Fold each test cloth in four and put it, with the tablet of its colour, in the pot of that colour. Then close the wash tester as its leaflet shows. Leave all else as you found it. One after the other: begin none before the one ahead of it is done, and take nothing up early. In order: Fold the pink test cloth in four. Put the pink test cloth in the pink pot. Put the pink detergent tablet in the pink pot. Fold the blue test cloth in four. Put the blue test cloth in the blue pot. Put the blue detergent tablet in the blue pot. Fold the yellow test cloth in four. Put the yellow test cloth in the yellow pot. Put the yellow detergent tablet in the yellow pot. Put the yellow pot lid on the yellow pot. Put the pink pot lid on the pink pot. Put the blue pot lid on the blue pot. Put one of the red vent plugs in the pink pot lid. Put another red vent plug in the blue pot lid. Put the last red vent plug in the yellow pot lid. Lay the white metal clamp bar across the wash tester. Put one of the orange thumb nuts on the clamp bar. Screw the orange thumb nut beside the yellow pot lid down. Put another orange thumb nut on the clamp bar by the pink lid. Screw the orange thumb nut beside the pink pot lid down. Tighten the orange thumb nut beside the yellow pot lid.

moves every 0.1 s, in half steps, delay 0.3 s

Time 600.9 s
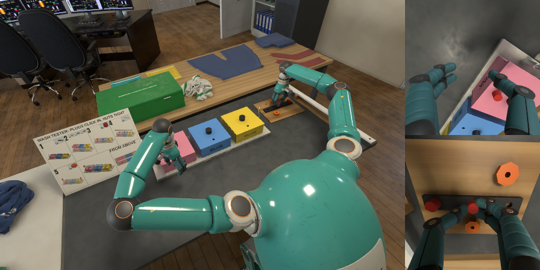C546 R607699507500600500410500457010t500485644i512513647m488510646e647643443 L459679381500600500423500564058t500538646i512463647m488462647e440632310

R498476498i500483493m500490496
R494476492
R491462484
R487446477e502472494
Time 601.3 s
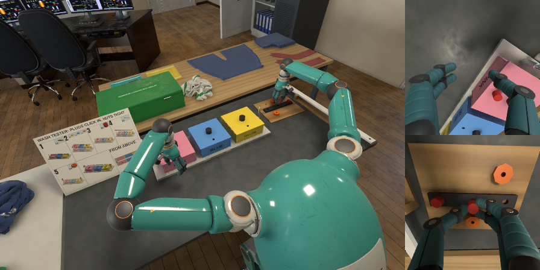C546 R607693507500600500410500457010t500485644i512513647m488510646e647641443 L459679381500600500423500564058t500538646i512463647m488462647e440632310

R481440469e507468488
R478440461
R476450453
R474462447
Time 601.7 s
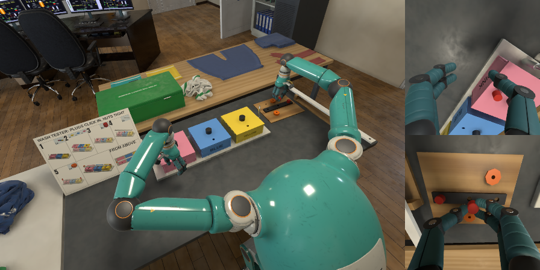C546 R605684503500600500410500457010t500485644i512513647m488511646e648636442 L459679381500600500423500564058t500538646i512463647m488462647e440632310

R473470437
R471474429
R468476422t500517493i500482492m500489496
R468478420t500520491i500480491m500487495
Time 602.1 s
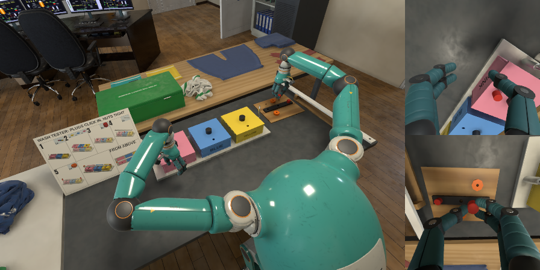C546 R600674492500600500410500457010t500485644i512513647m488511646e652632439 L459679381500600500423500564058t500538646i512463647m488462647e440632310

R464482422t500522489i500478489m500485493e508484490
R457488428t500523489i500477489e496484496
R451492440m500485493e484488503
R444496451e472490509
